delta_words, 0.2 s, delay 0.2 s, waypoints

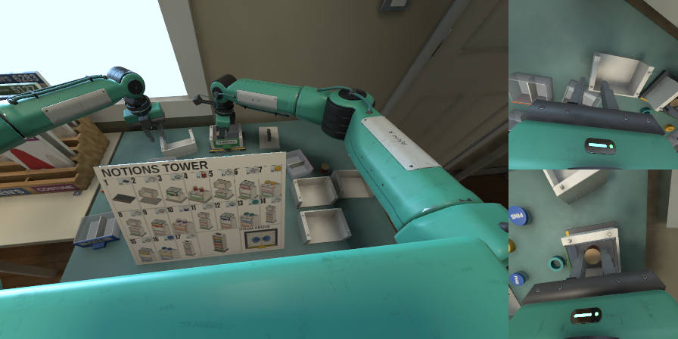R -135 540 557, -20 98 -2, -11 -1 99, 27. L -358 494 502, 0 100 -1, 93 0 38, 30. Base. Head -6 54. Camera 588, 0 81 58, 100 0 0

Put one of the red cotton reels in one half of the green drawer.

R down 2 tipaway 0 close 3 L right 0 tipaway 0 B501501500 E500500
